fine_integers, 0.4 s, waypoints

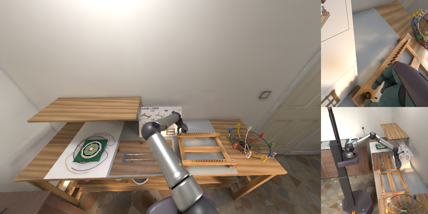R 639 -170 94, -1 18 -98, 6 -98 -18, 12, tips 17 28 124, 15 66 125, 7 44 75, -10 40 66, -21 39 60. Base. Camera 29 139 888, 78 -15 -60, -19 -98 0
63948,-16953,9380,-29577,-925,124,1223,1667,2784,12431,1491,6639,12525,668,4376,7478,-997,4040,6617,-2099,3869,5981,0,0,0

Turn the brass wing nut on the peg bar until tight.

63865,-16886,10504,-25597,-15387,1471,387,1537,3487,12233,1616,5904,12323,618,4375,7277,-1006,4055,6535,-2081,3916,5880,-13,-1,1
